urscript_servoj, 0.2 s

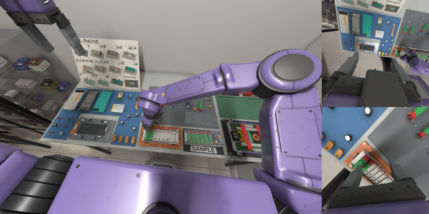R joints 116 3 68 109 89 75 15, 329 73 866, 0 0 -100, 87 -50 0, 78. L joints 170 55 41 95 6 -143 84, 406 347 1199, 0 0 -100, 0 -100 0, 94. Torso joints 681. Base. Head 7 58. Camera 119 9 1383, 53 7 -85, 12 -99 0
servoj([2.0193, 0.0487, 1.1903, 1.9034, 1.5503, 1.3151, 0.2674]) # right
rq_move(44) # right
servoj([2.9631, 0.9546, 0.7176, 1.6496, 0.1006, -2.4943, 1.4722]) # left
rq_move(0) # left
set_torso([0.681])
set_base([0.000, 0.000, 0.0000])
set_head([0.1237, 1.0112])

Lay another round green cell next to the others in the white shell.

servoj([1.9941, 0.0619, 1.1655, 1.8130, 1.5531, 1.3352, 0.6633]) # right
set_base([0.000, 0.000, -0.0005])
